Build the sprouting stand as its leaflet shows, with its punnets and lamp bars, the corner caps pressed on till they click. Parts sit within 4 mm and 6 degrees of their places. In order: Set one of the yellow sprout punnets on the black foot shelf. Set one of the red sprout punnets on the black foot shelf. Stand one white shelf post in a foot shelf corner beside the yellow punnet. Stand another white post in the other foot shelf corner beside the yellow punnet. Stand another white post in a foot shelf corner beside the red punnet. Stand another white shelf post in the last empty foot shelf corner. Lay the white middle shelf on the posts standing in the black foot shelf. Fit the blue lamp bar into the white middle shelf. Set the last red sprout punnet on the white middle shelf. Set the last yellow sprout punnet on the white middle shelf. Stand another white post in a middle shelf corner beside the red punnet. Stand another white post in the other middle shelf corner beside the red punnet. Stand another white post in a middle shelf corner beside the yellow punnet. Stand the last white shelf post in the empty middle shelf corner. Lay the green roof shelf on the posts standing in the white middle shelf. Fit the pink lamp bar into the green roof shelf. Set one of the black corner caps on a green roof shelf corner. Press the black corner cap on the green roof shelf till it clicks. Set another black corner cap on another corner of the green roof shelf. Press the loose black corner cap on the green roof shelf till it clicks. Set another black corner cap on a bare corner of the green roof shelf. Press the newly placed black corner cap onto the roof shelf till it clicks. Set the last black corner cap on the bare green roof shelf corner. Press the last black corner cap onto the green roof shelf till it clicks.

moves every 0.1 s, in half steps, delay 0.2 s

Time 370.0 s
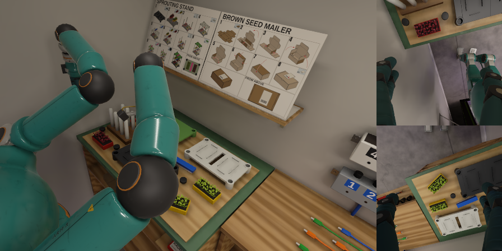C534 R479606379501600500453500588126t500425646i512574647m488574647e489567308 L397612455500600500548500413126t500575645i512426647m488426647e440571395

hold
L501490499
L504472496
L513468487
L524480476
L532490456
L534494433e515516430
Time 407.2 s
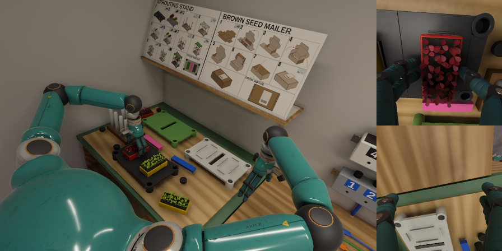C534 R575659391500600500420500440126t500425646i512574647m488574647e574603316 L451670450500600500427500568064t500541646i512460647m488460647e377610450

L496452538500480500500t500488500i500512500m500512500
L494462555500472500500t500488500i500512500
L494468564500466500500t500488500i500512500m500512500
L492466565500464500500t500498500i500502500m500502500
L494466564500466500500t500494499i500505499m500505499
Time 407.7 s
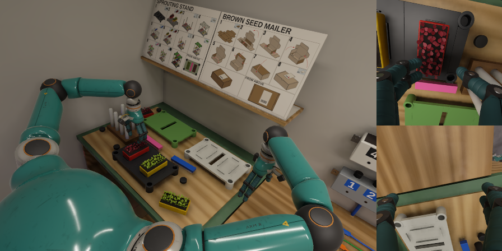C534 R575659391500600500420500440126t500425646i512574647m488574647e574603316 L450658460500600500416500554046t500532646i512469647m488469647e377605449

L492466565501466501500t500499500i500501500m500501500
L494466567501466501500t500495499i500504499m500504499
L492468565501466501500t500498500i500503500m500503500
L492466565503466500500t500498500i500502500m500502500
L494468564503466500500t500495499i500504499m500504499e528484502
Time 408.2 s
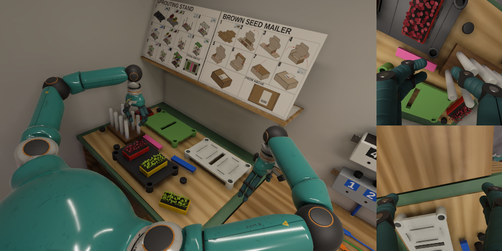C534 R575659391500600500420500440126t500425646i512574647m488574647e574603316 L447648478500600499403500525035t500526645i512474646m488474646e381604450

L495476557500470500500t500499500i500501500m500501500
L495488545500476500500t500496499i500503499m500503499
L496510530501484501500t500502501i500500501m500500501
L499526516503492500500
L500522506i500499501
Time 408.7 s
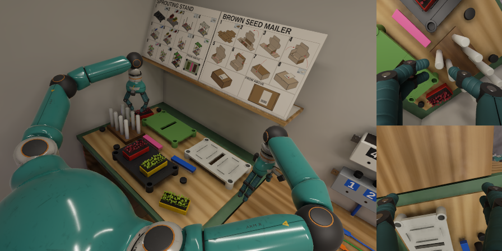C534 R575659391500600500420500440126t500425646i512574647m488574647e574603316 L445642492500600500400500498028t500523645i512477646m488477646e387602451

L499508501
L500500500500500500500
hold
L500502500
L499516499499500499500
L497530500
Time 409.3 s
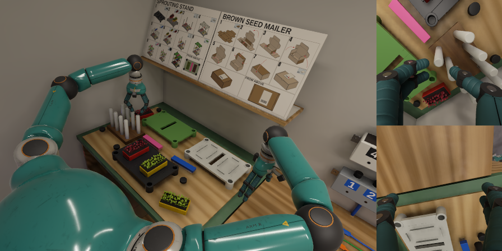C534 R575659391500600500420500440126t500425646i512574647m488574647e574603316 L445646494500600500400500495031t500525646i512476647m488476647e386603451

L497538500
L499542499t500496500i500504500m500505500
L501538499t500495500i500505500
L500530500t500495500i500505500m500505500
L500518500t500495500i500505500m500505500
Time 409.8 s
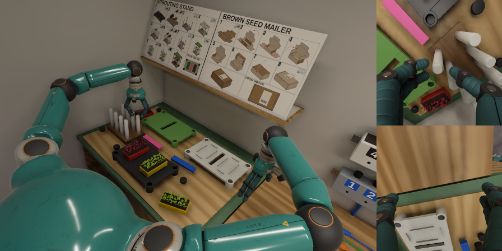C534 R575659391500600500420500440126t500425646i512574647m488574647e574603316 L445655493501600500400500495028t500523646i512478647m488478647e384607451

Lt500495500i500505500m500505500
Lt500495500i500505500m500505500
Lt500495500i500505500m500506500
Lt500495500i500505500m500506500
Lt500500499i500506500m500501500
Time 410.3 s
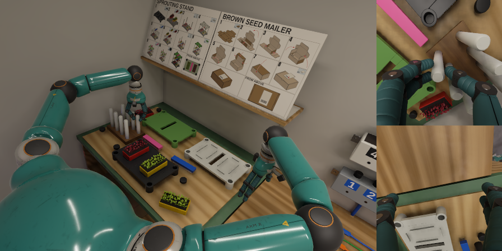C534 R575659391500600500420500440126t500425646i512574647m488574647e574603316 L445658493501600500400501495014t500516646i512485647m488485647e384608452

Lt500493497i500505498m500505498
L500496500t500486494i500509496m500510495
L500478500t500483493i500509495m500512495
L501456499t500487494i500507496m500509496e510476498
L507442496499500501500t500488495
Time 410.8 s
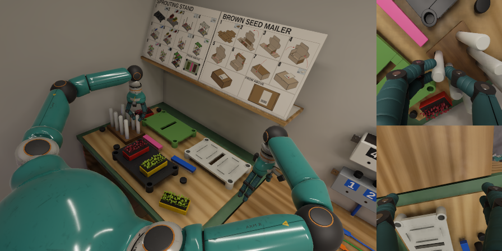C534 R575659391500600500420500440126t500425646i512574647m488574647e574603316 L445657494501600500400501495010t500515645i512488647m488487647e384607451

L515444490i500508497
L535464475m500511496
L556484460
L571496444
L578498434t500488495i500510497e542492499
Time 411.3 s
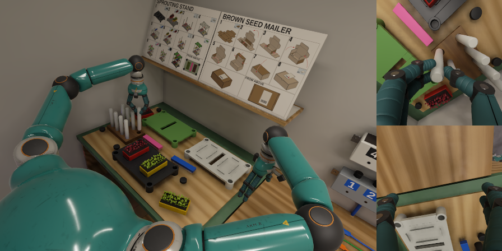C534 R575659391500600500420500440126t500425646i512574647m488574647e574603316 L450645490500600499400500495010t500514645i512487646m488486647e390603451

L578500428i500510496m500512495
L577498424t500487494
L571500421
L570500417
L564500414501500499500e549490492
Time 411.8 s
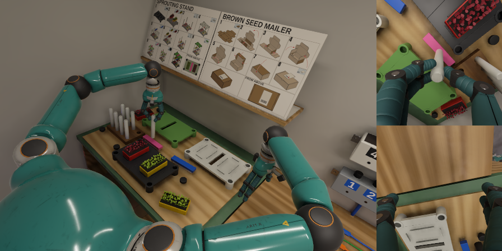C534 R575659391500600500420500440126t500425646i512574647m488574647e574603316 L471645471500600499400500495009t500514645i512487646m488487647e403602451

L561498411e549488489
L555498409e551490488
L552500409e552494487
L547500409e552490484
L540500413
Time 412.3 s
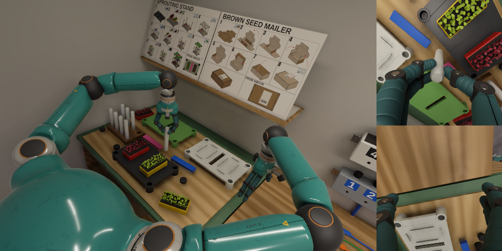C534 R575659391500600500420500440126t500425646i512574647m488574647e574603316 L488645448500600500400500495009t500514645i512487646m488487647e417599448

L529502433
L518508459
L508506483
hold
hold
